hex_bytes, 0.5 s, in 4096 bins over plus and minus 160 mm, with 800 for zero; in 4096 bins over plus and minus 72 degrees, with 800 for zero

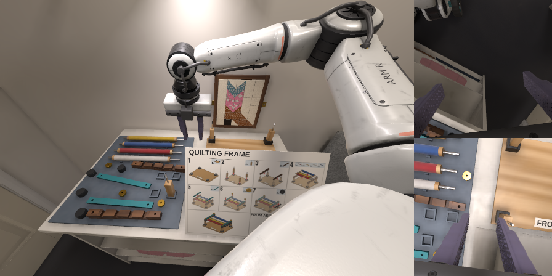R -50 321 393, 1 98 20, 100 0 -6, 44. L -437 348 -81, 0 100 0, -82 0 -57, 128. Base. Head -34 40. Camera 552, 0 64 77, 100 0 0

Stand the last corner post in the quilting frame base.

51C4ED53D7FB9A37FDA86800800800800800800000800800800800800
